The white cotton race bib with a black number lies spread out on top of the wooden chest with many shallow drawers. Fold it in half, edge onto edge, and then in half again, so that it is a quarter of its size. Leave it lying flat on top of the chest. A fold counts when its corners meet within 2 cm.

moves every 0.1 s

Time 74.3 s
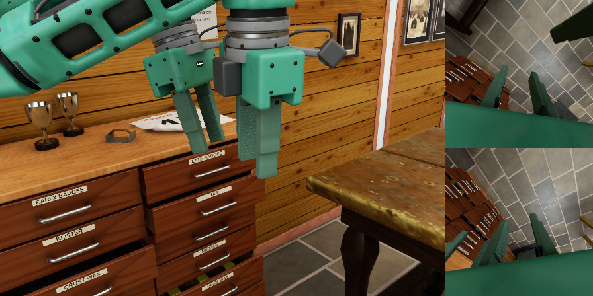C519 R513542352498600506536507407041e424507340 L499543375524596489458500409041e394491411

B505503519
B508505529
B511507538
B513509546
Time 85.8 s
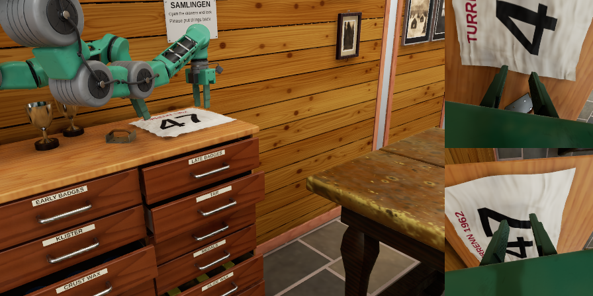C519 R479578582500600499572499430040e439534497 L432578551524596517559500419041e348523476

R551507507500515498500 L503504493
R539507506500511498500 L502504495500501499500
R528506504501508499500 L501502496
R515504502 L501501497
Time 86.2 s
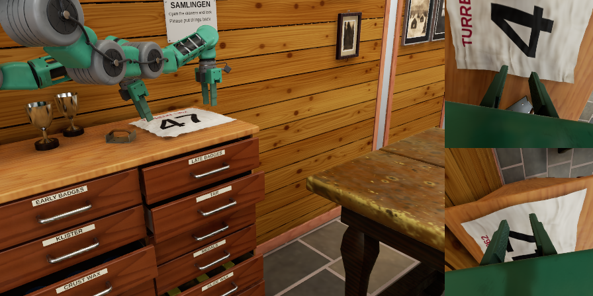C519 R485580595500600499561500421040e444523509 L434579551525595518558500419041e349523476

R506503500500502499500
R501502500
hold
hold
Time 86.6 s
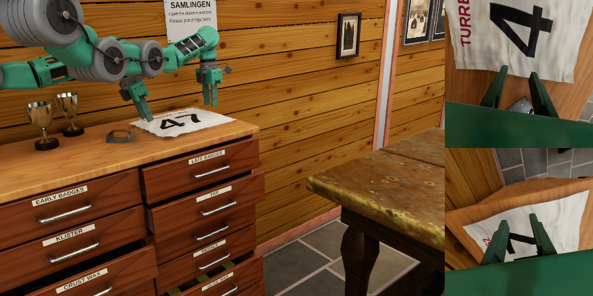C519 R485580595500600500561500421040e445522510 L434579551525595518558500419041e349523476

R500501500 L500501500
R501504500 L501503500
R501506500500499499500 L501506500499500499500
R502507500 L502506500
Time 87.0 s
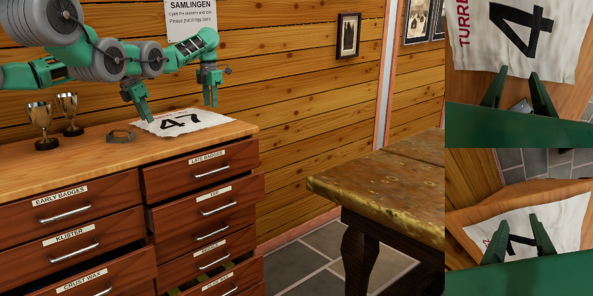C519 R486581595501600501561500421040e445523510 L435580551525595518558500419041e349523476

R502506500500499499500 L501507500499499499500
R502507500 L502506499
R502506500500499499500 L502506499500499499500
R502506500 L502506499
